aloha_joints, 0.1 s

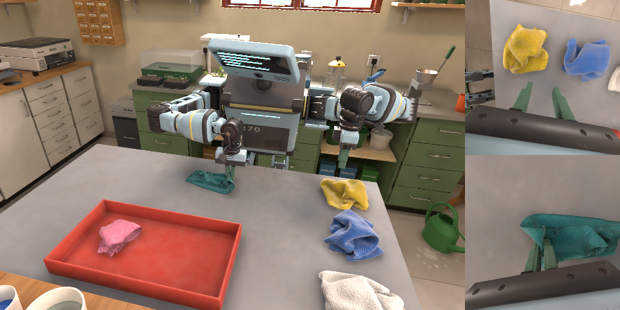R joints 127 26 -87 110 92 -94 81, 459 -71 843, 2 -2 -100, 7 -100 2, 7. L joints 152 57 -94 104 -70 105 -45, 482 311 994, -1 1 -100, 100 -7 -1, 40. Torso joints 285. Base. Camera 1348 124 1476, -85 -18 -50, -22 98 2
[2.651, 0.990, -1.637, 1.811, -1.230, 1.837, -0.788, 0.36, 2.216, 0.448, -1.526, 1.924, 1.606, -1.636, 1.407, 0.07, 0.285, 0.000, 0.000, 0.000]

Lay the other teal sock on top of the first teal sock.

[2.651, 0.989, -1.637, 1.811, -1.230, 1.837, -0.788, 0.36, 2.215, 0.526, -1.464, 1.967, 1.643, -1.602, 1.403, 0.05, 0.285, 0.000, 0.000, 0.000]
